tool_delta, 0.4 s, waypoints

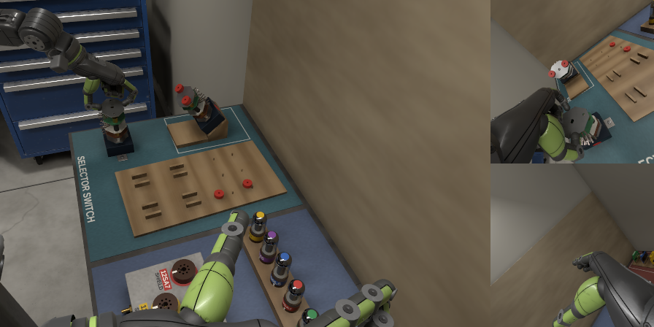R 64 247 162, 56 14 82, 83 -6 -55, 96, tips 15 -12 123, 21 106 124, 4 106 125, -13 107 122, -28 104 102. L -266 571 759, 2 100 -5, -92 -1 -40, 28, tips 15 -18 107, 16 -77 108, 7 -45 63, -10 -43 56, -22 -42 51. Base. Camera 684, 6 69 72, 100 -9 0

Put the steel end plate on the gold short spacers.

R500500500 L500500503500500500485t500489496i502513496m500500500r500501500l501500500 B500500500
